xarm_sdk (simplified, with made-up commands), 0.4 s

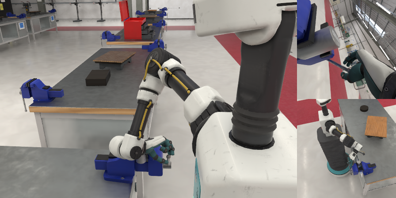R 129 -489 1028, -66 -6 -75, -40 -82 42, 27, tips 15 26 125, 24 68 126, 6 68 125, -10 40 62, -21 40 56. Camera 120 363 1639, 9 -92 -39, -100 -9 -2
arm.set_servo_cartesian([128.8, -489.0, 1027.7, 151.0, 30.7, -41.9])
arm.set_gripper_position(235)
arm.move_thumb(15.0, 26.2, 124.7)
arm.move_index(23.6, 67.9, 125.7)
arm.move_middle(6.1, 67.5, 125.2)
arm.move_ring(-9.6, 40.3, 62.3)
arm.move_little(-21.3, 40.0, 55.9)

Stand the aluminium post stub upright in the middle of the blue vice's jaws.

arm.set_servo_cartesian([144.3, -476.6, 1055.3, 151.3, 30.8, -41.5])
arm.set_gripper_position(531)
arm.move_thumb(15.0, 9.2, 124.7)
arm.move_index(23.6, 83.9, 125.7)
arm.move_middle(6.1, 84.5, 125.2)
arm.move_ring(-9.6, 40.1, 65.0)
arm.move_little(-21.4, 39.9, 58.2)
